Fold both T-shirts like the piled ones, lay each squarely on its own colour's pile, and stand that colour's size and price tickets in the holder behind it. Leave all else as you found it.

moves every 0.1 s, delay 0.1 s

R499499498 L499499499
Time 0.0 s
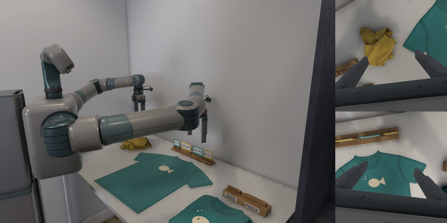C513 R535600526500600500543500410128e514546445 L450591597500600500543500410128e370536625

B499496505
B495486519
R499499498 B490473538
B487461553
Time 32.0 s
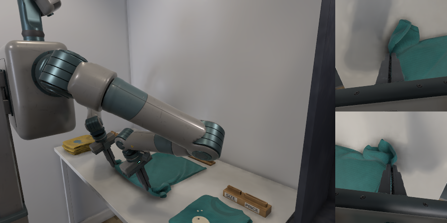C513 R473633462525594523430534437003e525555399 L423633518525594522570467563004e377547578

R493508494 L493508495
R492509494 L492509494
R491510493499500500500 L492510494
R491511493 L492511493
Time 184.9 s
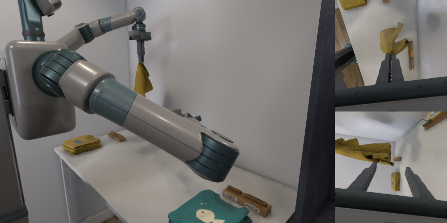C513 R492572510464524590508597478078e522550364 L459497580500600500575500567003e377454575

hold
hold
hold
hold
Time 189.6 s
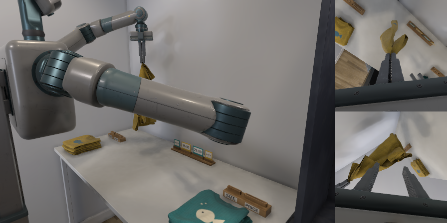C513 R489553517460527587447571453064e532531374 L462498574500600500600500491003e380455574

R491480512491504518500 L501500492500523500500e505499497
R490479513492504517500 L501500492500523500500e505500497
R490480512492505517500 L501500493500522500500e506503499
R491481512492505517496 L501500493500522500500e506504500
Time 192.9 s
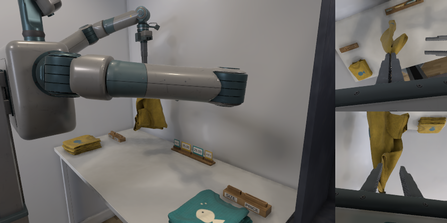C513 R480532534455530584412500453047e537514395 L465499566500600499553500415003e383456574

R498505521500499500500
R498506524500499500496
R499507527500499501500
R498507529501499501500
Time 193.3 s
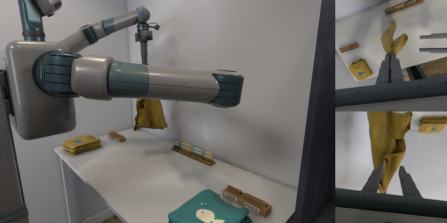C513 R479534540454530584413500452043e536516403 L465499566500600499553500415003e383456574

R497508530
R494508530500499500497
R491508528
R488508526
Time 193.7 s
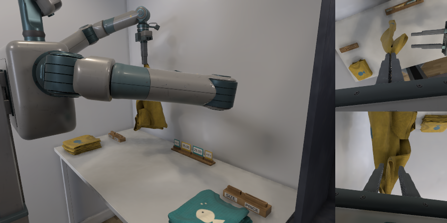C513 R478537551452529583413499450040e535520412 L465499566500600499553500415003e383456574

R487508523
R488507520
R489505516e496500520
R492503513e496501517
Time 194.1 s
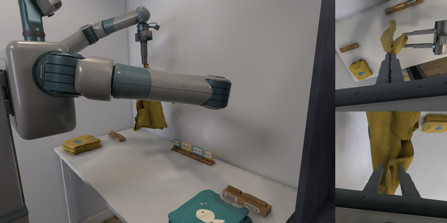C513 R474539557452529583413499450040e533521420 L465499566500600499553500415003e383456574

Re497501512
hold
hold
hold
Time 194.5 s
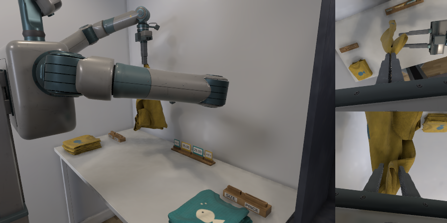C513 R473540559452529583413499450040e533520422 L465499566500600499553500415003e383456574

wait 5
R498499498500500500460
hold
hold
hold
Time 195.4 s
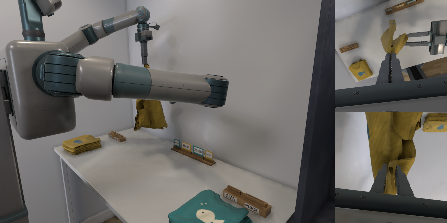C513 R473540559452529583413499450002e533520422 L465499566500600499553499415003e383456574

hold
hold
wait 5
R499498498
R500493496498500498500 L498502500500499500500
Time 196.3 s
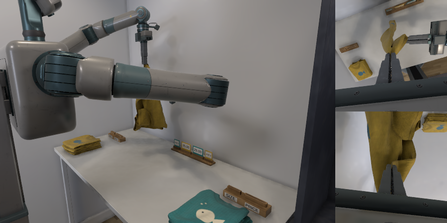C513 R473540559452529583413499450002e533520422 L465499566500600499553499415003e383456574

R502486494495499496500 L497506500500498500500
R504480491492499495500 L497509501500497500500
R505477489490498494500 L496512501500497500500
R506474488489498494500 L496513502501496500500
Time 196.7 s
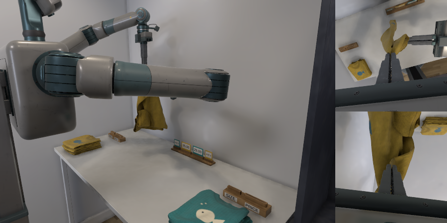C513 R475535557453537580414500449002e533513422 L464502567500600499555500417003e382457575

R506472487488498493500 L496515502501496500500
R507470486488498492500 L496515502500496500500
R508469486487498492500 L496516502500496500500
R508468485487498492500 L496516502500495500500
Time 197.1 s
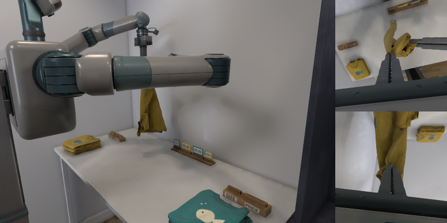C513 R477526553455550574415501448002e534500422 L463507568500600500559500419003e381459576

R508468485486498492500e494456508 L496516502500495499500
R508468485487498492500 L496516503500495499500
R508468485487498492500 L496516502500496500500
R507470485488498492500 L496515502500496500500
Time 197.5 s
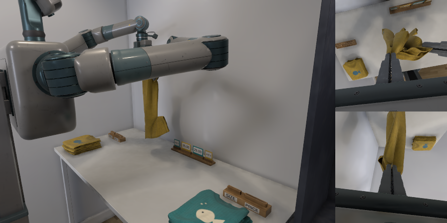C513 R480517549458564565416501446002e532487424 L462512569500600500563500422003e379462578

R507472486488499493500 L496514501500496500500e499505503
R507474487489499494500 L496512501501496500500
R506477489491499494500 L497510501501497500500
R504483491494499496500 L497507501
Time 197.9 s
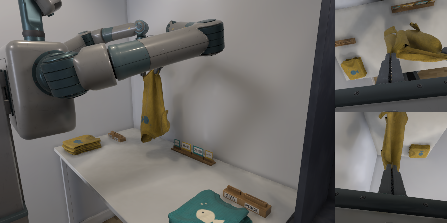C513 R483509545463574556417500444002e529476427 L462517569500600500566500425003e378463579

L498504500500499500500
hold
R500498498
hold
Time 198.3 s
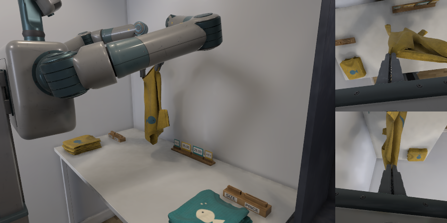C513 R483507544464576554417500444002e528474427 L461518570500600500567500425003e377464579

hold
hold
L499499499
hold
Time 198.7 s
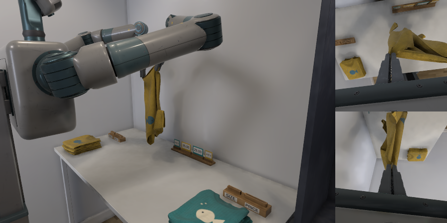C513 R483507544464576554417500444002e528474427 L461518570500600500567500425003e377464579

L499499499500500500522
R501496497497499498500 L497500501500497500500
R502493496494498496500 L495500505500494500526
R502491495491497494500 L492500507500491500500
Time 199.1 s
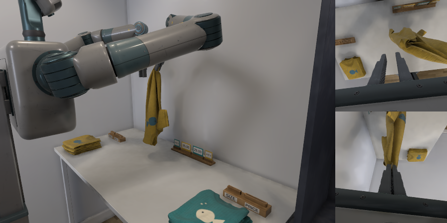C513 R484506544465578552418500443002e527473428 L461518570500600500568500427041e377464580

R502491495490497493500 L490500509499489499500
R502492495490497493500 L488502508497487498500
R503493495491498494500 L488503507495486496500
R503494495492498494500 L487504506493484495500
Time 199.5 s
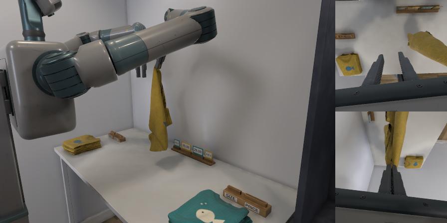C513 R485504543469585542419500441002e523467433 L458519573502600498577497437040e372465581

R503494494492499495500 L487505506492484494504
R503493494492499494500 L487506506491483494500
R504494494492499494500 L486506507491482494500
R504494494492498494500 L486506507491481493500
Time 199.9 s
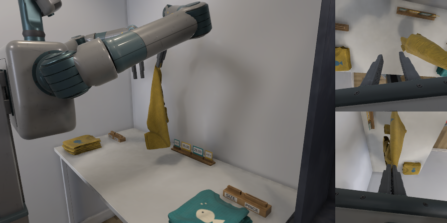C513 R486502542474590534420500440002e519462437 L454521575510599490587486452044e363470584

R504494493492498494500 L486505507491481493503e467513508
R504493493492498494500 L486505507491481493500
R504492492491498493500 L486505508490480493500
R505492492491498493500 L485506508490479493500
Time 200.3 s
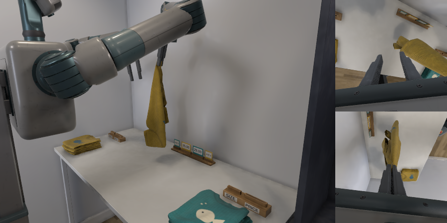C513 R488500540480595526422500438002e515458441 L449523578521596484593476473047e352474587

R505493492491498493500 L485506509490479492500
R505493493491498493500 L486508508489479493500
R505492493492498494500 L488510506487480493503
R504494493493498495500 L491516501485482494500
